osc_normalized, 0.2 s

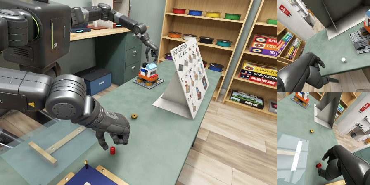R 433 -414 802, 0 0 -100, 84 54 0, 17, tips 15 24 124, 15 69 125, 7 43 74, -9 40 66, -21 39 60. L 577 369 821, 0 0 -100, -98 21 0, 17, tips 15 -25 124, 15 -69 125, 6 -44 74, -10 -40 66, -21 -39 60. Base. Camera 492 -760 1173, 1 87 -49, 100 3 8

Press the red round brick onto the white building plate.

[0.000, 0.000, -0.071, 0.000, 0.000, 0.000, 0.71, 0.000, 0.017, 0.000, 0.000, -0.013, 0.000, 0.000, 0.000, 0.000, 0.000, 0.000, 0.000, 0.000, 0.000, 0.000, 0.000, 0.000, 0.000, 0.000, 0.000, 0.000, 0.65, 0.000, 0.000, 0.000, 0.000, 0.000, 0.000, 0.000, 0.000, 0.000, 0.000, 0.000, 0.000, 0.000, 0.000, 0.000, 0.000, 0.000, 0.000]
